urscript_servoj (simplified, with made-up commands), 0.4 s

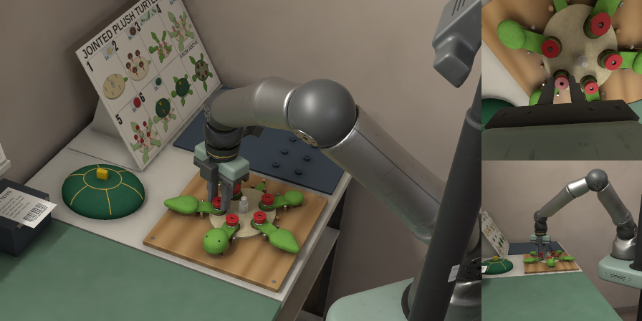R joints -75 44 -55 107 45 54 65, 448 286 36, 0 0 -100, -91 -41 0, 26. Torso joints 453. Base. Camera -707 787 1104, 72 -34 -61, -38 -92 6
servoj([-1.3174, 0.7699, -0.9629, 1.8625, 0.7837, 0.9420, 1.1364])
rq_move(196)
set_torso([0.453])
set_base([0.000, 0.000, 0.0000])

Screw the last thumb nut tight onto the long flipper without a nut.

servoj([-1.3981, 0.8696, -1.1105, 1.8626, 0.9212, 1.0340, 1.8115])
rq_move(161)
